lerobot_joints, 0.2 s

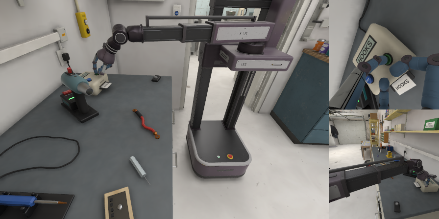R joints 78 132 175 -15 -53 -156, 186 -883 87, -7 -63 -78, 10 77 -63, 10, tips 0 -1 147, 17 10 108, -16 9 108. Torso joints 697. Camera 1008 -557 434, -80 5 -59, 4 100 2
{"j1.pos": 78.1, "j2.pos": 131.7, "j3.pos": 174.8, "j4.pos": -14.5, "j5.pos": -53.4, "j6.pos": -156.3, "grip.pos": 7, "thumb_x.pos": 0.0, "thumb_y.pos": -1.2, "thumb_z.pos": 147.2, "index_x.pos": 16.6, "index_y.pos": 9.7, "index_z.pos": 108.0, "middle_x.pos": -16.2, "middle_y.pos": 9.3, "middle_z.pos": 108.0, "t1.pos": 697.3}

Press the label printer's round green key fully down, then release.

{"j1.pos": 77.6, "j2.pos": 125.7, "j3.pos": 168.6, "j4.pos": -17.3, "j5.pos": -50.0, "j6.pos": -154.2, "grip.pos": 11, "thumb_x.pos": 0.0, "thumb_y.pos": 8.3, "thumb_z.pos": 142.2, "index_x.pos": 16.7, "index_y.pos": 9.8, "index_z.pos": 107.9, "middle_x.pos": -16.2, "middle_y.pos": 9.4, "middle_z.pos": 108.0, "t1.pos": 696.8}
